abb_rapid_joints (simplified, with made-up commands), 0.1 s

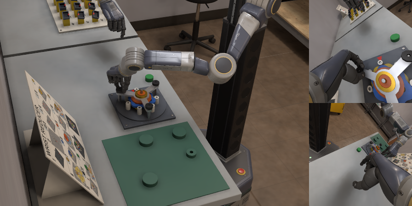R joints 91 69 -89 96 106 -90 -85, 338 -335 133, 0 0 -100, -1 100 0, 40, tips 15 9 124, 15 84 125, 6 43 74, -10 40 66, -21 39 60. L joints 8 59 -65 56 83 -71 -61, 517 -56 73, -1 -1 -100, 11 99 -1, 14, tips 13 -31 123, 23 -55 123, 6 -66 126, -10 -43 55, -22 -42 51. Torso joints 660. Base. Camera 1349 1070 1125, -52 -58 -63, -77 64 4
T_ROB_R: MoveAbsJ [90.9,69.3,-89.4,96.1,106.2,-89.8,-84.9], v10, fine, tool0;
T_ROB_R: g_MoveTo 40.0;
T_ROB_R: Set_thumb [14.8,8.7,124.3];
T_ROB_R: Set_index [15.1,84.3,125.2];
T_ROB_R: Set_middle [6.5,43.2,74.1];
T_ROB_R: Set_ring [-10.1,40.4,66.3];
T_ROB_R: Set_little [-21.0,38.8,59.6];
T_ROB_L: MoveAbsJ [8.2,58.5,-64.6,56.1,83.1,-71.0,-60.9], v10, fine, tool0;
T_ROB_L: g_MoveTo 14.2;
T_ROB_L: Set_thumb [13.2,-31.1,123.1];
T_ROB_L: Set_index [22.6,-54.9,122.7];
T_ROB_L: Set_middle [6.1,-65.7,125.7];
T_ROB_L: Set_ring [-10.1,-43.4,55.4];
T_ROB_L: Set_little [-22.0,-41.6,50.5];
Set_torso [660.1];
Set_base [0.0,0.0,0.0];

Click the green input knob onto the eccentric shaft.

T_ROB_R: MoveAbsJ [90.9,69.3,-89.4,96.0,106.2,-89.8,-85.0], v10, fine, tool0;
T_ROB_R: g_MoveTo 39.6;
T_ROB_R: Set_thumb [14.8,8.8,124.3];
T_ROB_R: Set_index [14.6,84.6,125.1];
T_ROB_R: Set_middle [5.7,43.5,74.1];
T_ROB_R: Set_ring [-10.2,40.4,65.9];
T_ROB_R: Set_little [-21.1,39.2,59.3];
T_ROB_L: MoveAbsJ [7.9,58.8,-64.6,55.8,83.2,-71.1,-61.0], v20, fine, tool0;
T_ROB_L: g_MoveTo 0.0;
T_ROB_L: Set_thumb [7.2,-59.1,111.1];
T_ROB_L: Set_index [21.6,-48.9,119.7];
T_ROB_L: Set_middle [5.3,-45.3,116.0];
T_ROB_L: Set_ring [-10.2,-43.6,55.3];
T_ROB_L: Set_little [-21.1,-40.8,51.0];
Set_base [-0.1,0.0,0.0];
